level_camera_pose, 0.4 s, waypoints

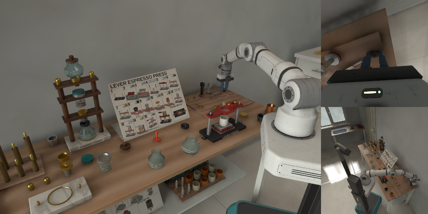R 444 704 1558, 0 100 0, 95 0 31, 22. Base. Camera 717, -1 47 88, 100 2 0
R611676639500600500595500531022 B500500500

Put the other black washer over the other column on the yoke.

R610667631500600500595500532016
